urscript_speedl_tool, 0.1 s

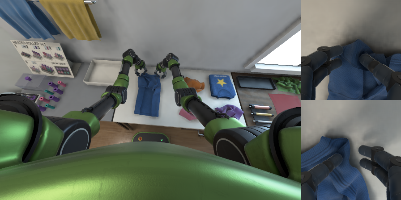R 93 787 600, 0 100 0, 97 0 -25, 26, tips 0 -22 146, 12 20 147, -12 21 146. L -87 768 612, 0 100 0, 99 0 16, 26, tips 0 22 145, 12 -21 146, -12 -21 147. Base. Head 3 66. Camera 1600, 0 91 40, 100 0 0

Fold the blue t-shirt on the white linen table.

speedl(in_tool([-0.002, -0.003, -0.077, 0.00, 0.00, 0.00]), a=5) # right
rq_move(201) # right
set_thumb([0.000, 0.000, 0.000]) # right
set_index([0.000, 0.000, 0.000]) # right
set_middle([0.000, 0.000, 0.000]) # right
speedl(in_tool([-0.008, -0.002, -0.067, 0.00, 0.00, 0.00]), a=5) # left
rq_move(203) # left
set_thumb([0.000, 0.000, 0.000]) # left
set_index([0.000, 0.000, 0.000]) # left
set_middle([0.000, 0.000, 0.000]) # left
set_base([0.000, 0.000, 0.00])
set_head([0.00, 0.00])
